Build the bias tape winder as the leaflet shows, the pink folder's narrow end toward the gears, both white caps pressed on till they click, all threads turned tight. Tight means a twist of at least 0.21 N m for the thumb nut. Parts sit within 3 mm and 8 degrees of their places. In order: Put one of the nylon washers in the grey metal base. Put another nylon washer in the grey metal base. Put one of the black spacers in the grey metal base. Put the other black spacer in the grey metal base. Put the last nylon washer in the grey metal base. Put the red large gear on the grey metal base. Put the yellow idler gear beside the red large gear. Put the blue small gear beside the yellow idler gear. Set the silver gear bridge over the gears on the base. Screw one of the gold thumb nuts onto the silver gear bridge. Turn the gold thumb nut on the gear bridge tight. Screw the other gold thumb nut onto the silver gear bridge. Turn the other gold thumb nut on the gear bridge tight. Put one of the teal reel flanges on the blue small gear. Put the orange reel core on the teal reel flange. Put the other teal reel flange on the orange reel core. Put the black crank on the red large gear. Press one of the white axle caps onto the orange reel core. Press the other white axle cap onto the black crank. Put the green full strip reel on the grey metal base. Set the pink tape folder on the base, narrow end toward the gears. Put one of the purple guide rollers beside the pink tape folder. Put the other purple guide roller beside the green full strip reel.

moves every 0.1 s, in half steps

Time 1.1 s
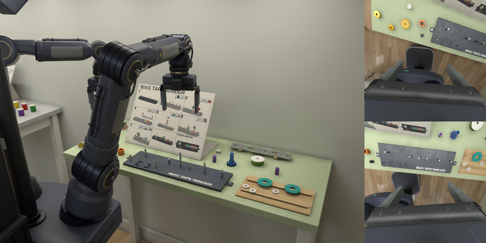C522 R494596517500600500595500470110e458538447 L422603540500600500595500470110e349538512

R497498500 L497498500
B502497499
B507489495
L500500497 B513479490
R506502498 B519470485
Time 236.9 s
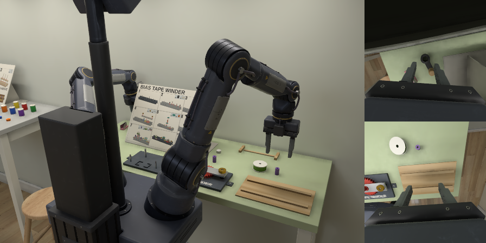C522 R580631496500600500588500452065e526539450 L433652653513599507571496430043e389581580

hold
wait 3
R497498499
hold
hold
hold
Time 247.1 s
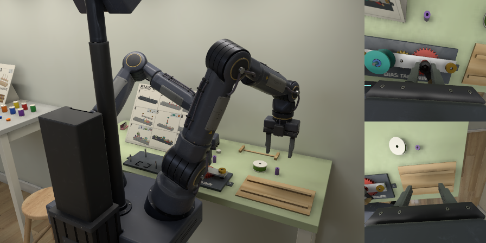C522 R580631496500600500588500452065e526539450 L517652520506599510590498456027e452562552

L499500498500504500500
L500502500500506500500
L500502500500506500500
L498500501500502500500
L497500504500496500500
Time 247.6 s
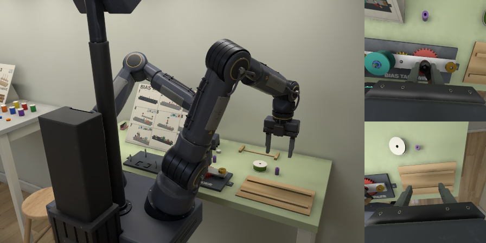C522 R580631496500600500588500452065e526539450 L517652520506599509589499454027e452562552

L495502503500494500500
L494502501499494498500
L495500498500498500500
L495502498500504500500
hold
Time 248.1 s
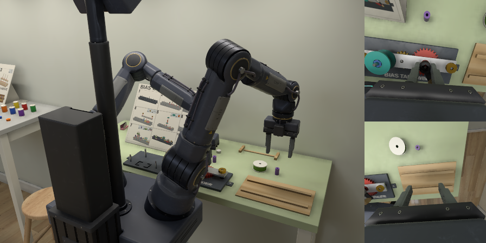C522 R580631496500600500588500452065e526539450 L516652521507599509589498455027e452562552

L499502498
L499504498
hold
hold
L496502497
L494502497
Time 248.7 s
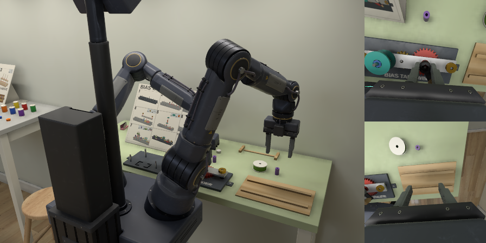C522 R580631496500600500588500452065e526539450 L517652520507599509589498455027e452562552

L495502496500494500500
L498502496498490501500
L501502497498498501500
L501502497500508500500
L500502500500514500500
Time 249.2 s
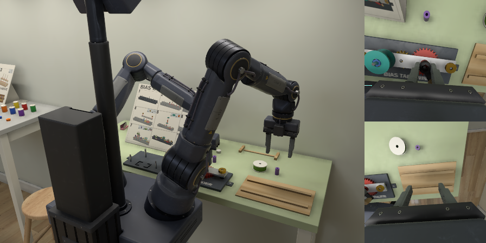C522 R580631496500600500588500452065e526539450 L517652520506599510589499455027e452562552

L499502503500512500500
L497502504499502498500
L495502503499492498500
L492502502500488500500
L493502499500488500500
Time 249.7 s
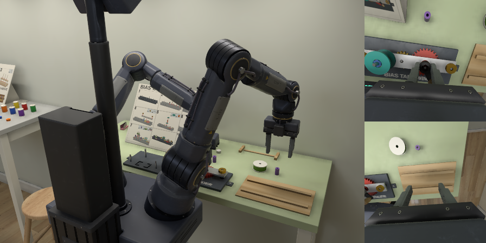C522 R580631496500600500588500452065e526539450 L516652521506599509591498458027e452561552

L494502497500498500500e502504504
L497498495500508500500e503506505
L498498496e504506503
L499500498500504500500
hold
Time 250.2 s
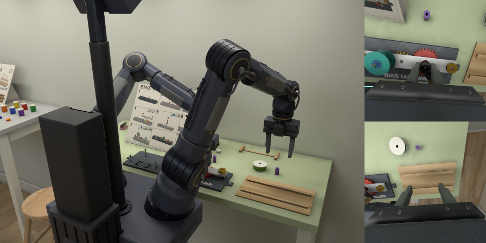C522 R580631496500600500588500452065e526539450 L517653520506599509589498455027e452562553

L499500498500500500500
hold
L497498499
L497500499
L497506499
L497514499
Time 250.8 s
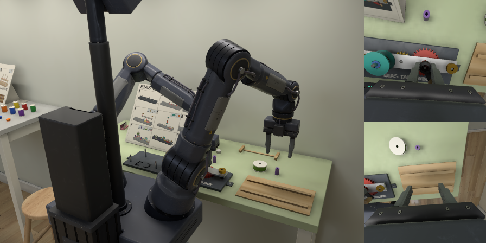C522 R580631496500600500588500452065e526539450 L517654520506599509589499455027e452562552

L497510499
hold
hold
L497500499500500500510
hold
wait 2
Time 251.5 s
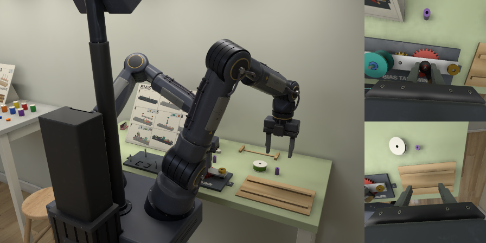C522 R580631496500600500588500452065e526539450 L517655520506599509589499455028e453563552

hold
hold
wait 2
L497478499
L496454500
L487438505
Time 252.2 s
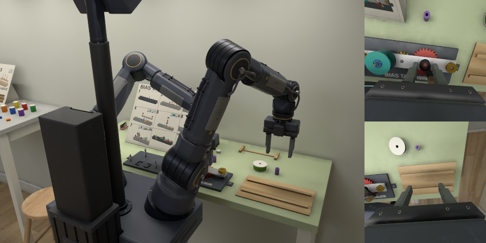C522 R580631496500600500588500452065e526539450 L516651521506599509589499455037e451561552

L475432516e455474509
L451450532498500501500e438478520
L429476546e422478525
L418496554498502501500e413482525
L415504556496502502500e411484522
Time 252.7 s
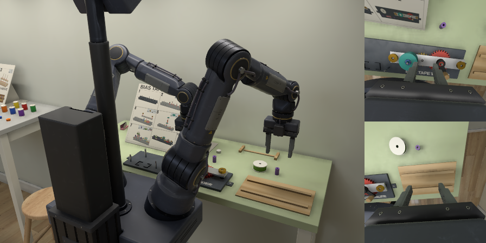C522 R580631496500600500588500452065e526539450 L502640530506599508589498454037e432554557

L412508560e408486516
L411510558e408488507
L413510557499500503500
L412510560497500504500
L413510557496502502500
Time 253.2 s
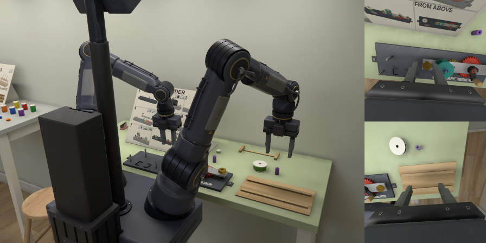C522 R580631496500600500588500452065e526539450 L479643547504600506589499454037e407551558

L411510558
L411508558499500503500e424492471
L412508560499500503500
L410510561499502503500
L413510557499502503500
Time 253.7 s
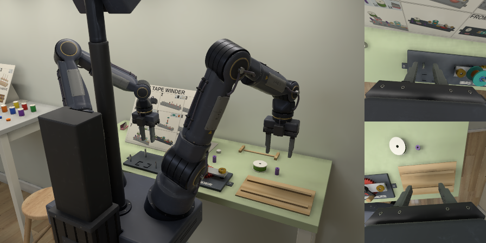C522 R580631496500600500588500452065e526539450 L455646563503600504588499453037e387548548

L415508556497500504500
L414510559
L414510559498502501500
L413508557498502501500e474502482
L415510556499500503500e476506493
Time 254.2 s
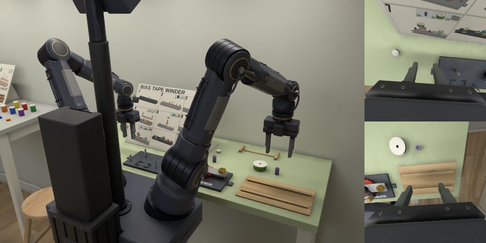C522 R580631496500600500588500452065e526539450 L431649580502600501588499452037e378546540

L418512554499500503500e479508500
L431514545e483512507
L442520536499502503500
L461528524
L480532513
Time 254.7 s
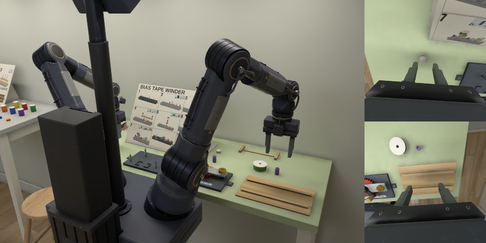C522 R580631496500600500588500452065e526539450 L414655591500600500587499451037e373550543

L491520505
hold
hold
L499498498
L499502498
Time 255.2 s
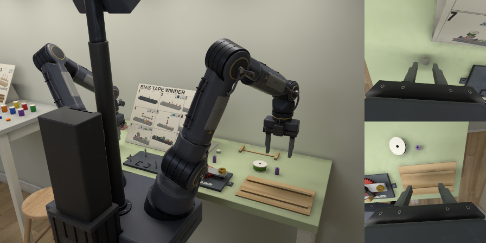C522 R580631496500600500588500452065e526539450 L413657592500600500587500451037e373551544

L501518497
L501534497
L501538497
L501534497
L501518497
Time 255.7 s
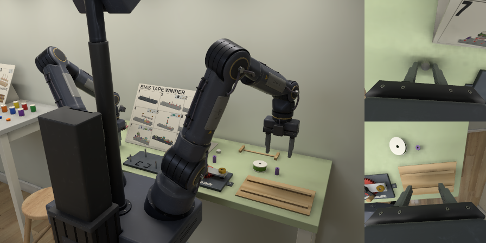C522 R580631496500600500588500452065e526539450 L413665592500600500587500451037e372555550

L499504498
hold
L499500498500500500463
hold
hold
hold
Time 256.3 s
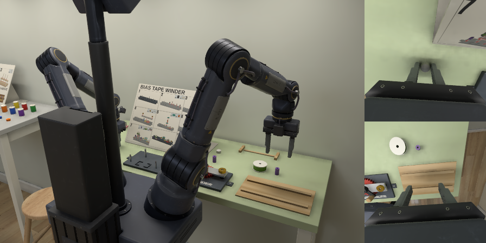C522 R580631496500600500588500452065e526539450 L413666592500600500587500451022e372556550

hold
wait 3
L499498498
L499494498
L503478496
L509462491
